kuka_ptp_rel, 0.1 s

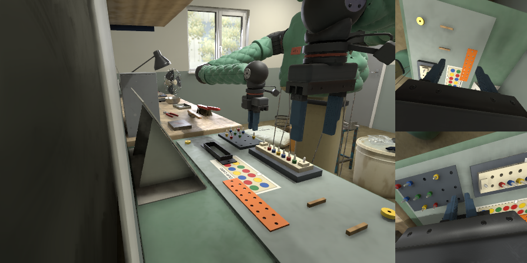R joints 71 14 -85 97 -109 92 -87, 695 157 961, 1 0 -100, 20 98 0, 18. L joints 89 53 -94 73 -89 86 99, 921 512 1073, 0 0 -100, 98 -20 0, 72. Torso joints 783. Base. Camera 1299 706 1193, -50 -81 -30, -84 54 -3

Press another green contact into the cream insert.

R: PTP_REL {A1 -0.31, A2 2.42, A3 0.12, A4 2.40, A5 -0.08, A6 0.04, A7 -0.04}
